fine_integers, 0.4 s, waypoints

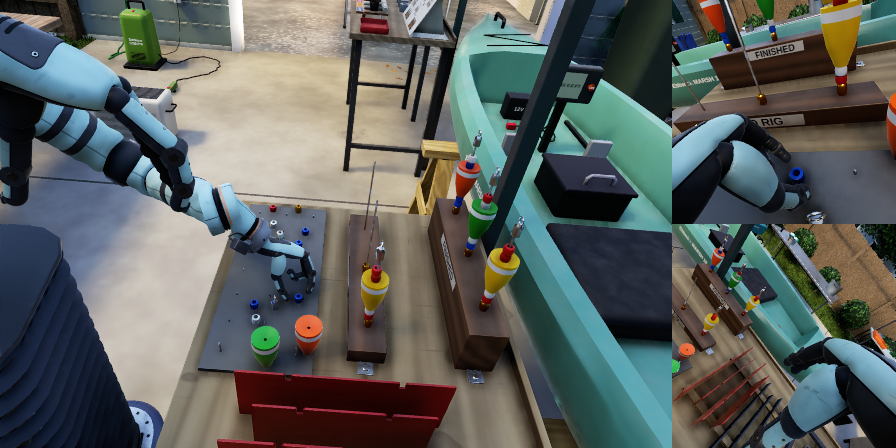R 408 -229 446, 0 0 -100, 100 0 0, 81, tips 13 -10 103, 18 89 104, 3 90 105. L 563 53 21, 17 -47 -87, -94 -34 0, 18, tips 13 -18 104, 13 -60 105, 5 -37 62. Base. Camera 515 -477 616, 15 76 -63, 99 -14 7
40773,-22897,44609,-22181,-22205,2,8060,1260,-1032,10331,1784,8896,10429,338,8961,10529,56276,5291,2114,22735,-15909,6072,1756,1317,-1842,10435,1310,-6028,10513,539,-3686,6205,0,0,0

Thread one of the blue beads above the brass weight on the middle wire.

40766,-22884,44609,-22184,-22210,13,8060,1258,-1031,10331,1784,8896,10429,337,8960,10529,56442,5069,1373,22730,-15899,6095,910,1324,-2440,10439,1314,-5401,10517,539,-3695,6185,-4,-19,-2
